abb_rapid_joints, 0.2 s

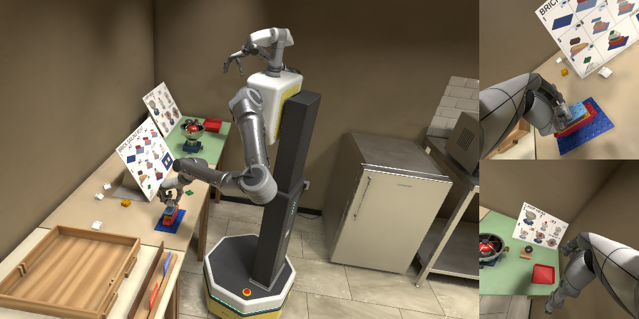R joints 15 79 16 130 76 -93 40, 505 -456 471, 0 0 -100, 100 0 0, 104, tips 9 -10 133, 25 112 135, 7 113 135, -11 113 131. L joints -52 53 18 134 -150 50 -137, 249 449 108, 1 -2 -100, -93 -37 -1, 25, tips 15 -29 134, 26 -71 135, 7 -71 135, -11 -47 60. Torso joints 827. Base. Camera -468 1309 951, 38 -79 -48, -87 -49 11
T_ROB_R: MoveAbsJ [14.6,78.7,16.0,130.5,75.7,-92.5,40.2], vmax, fine, tool0;
T_ROB_R: g_MoveTo 103.7;
T_ROB_R: Set_thumb [8.8,-10.0,133.1];
T_ROB_R: Set_index [24.9,112.2,134.9];
T_ROB_R: Set_middle [6.5,112.7,135.3];
T_ROB_R: Set_ring [-11.4,113.1,131.3];
T_ROB_L: MoveAbsJ [-51.7,53.0,18.4,134.2,-150.5,49.8,-136.7], vmax, fine, tool0;
T_ROB_L: g_MoveTo 25.4;
T_ROB_L: Set_thumb [15.1,-29.1,133.6];
T_ROB_L: Set_index [26.2,-70.5,135.2];
T_ROB_L: Set_middle [7.4,-70.9,135.1];
T_ROB_L: Set_ring [-10.7,-46.9,60.3];
Set_torso [827.3];
Set_base [0.0,0.0,0.0];

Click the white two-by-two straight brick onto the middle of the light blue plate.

T_ROB_L: MoveAbsJ [-50.9,51.9,17.8,134.4,-152.2,51.2,-136.4], vmax, fine, tool0;
T_ROB_L: g_MoveTo 10.4;
T_ROB_L: Set_thumb [16.1,-62.3,120.6];
T_ROB_L: Set_index [23.7,-54.1,129.7];
T_ROB_L: Set_middle [6.1,-54.2,127.6];
T_ROB_L: Set_ring [-10.7,-47.0,60.3];
